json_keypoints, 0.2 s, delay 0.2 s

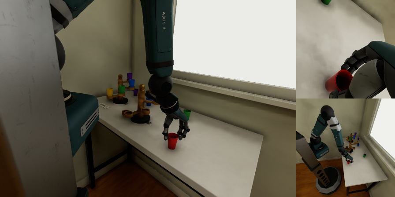R 236 -352 50, -5 11 -99, 40 -91 -12, 46, tips 15 16 124, 21 76 125, 5 77 125. Base. Camera -238 -230 367, 94 -3 -33, -1 -100 6
{"arm": {"points": [241.2, -365.2, 169.5, 222.3, -321.9, 54.4, 248.8, -381.5, 46.4], "thumb": [15.3, 16.2, 124.0], "index": [20.8, 76.4, 125.1], "middle": [4.5, 77.5, 124.9]}, "base": [0.0, 0.0, 0.000]}

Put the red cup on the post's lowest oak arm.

{"arm": {"points": [241.3, -365.5, 167.4, 224.8, -327.3, 51.6, 247.0, -377.0, 45.0], "thumb": [15.3, 21.3, 124.0], "index": [20.8, 70.0, 125.1], "middle": [4.6, 70.7, 124.9]}}
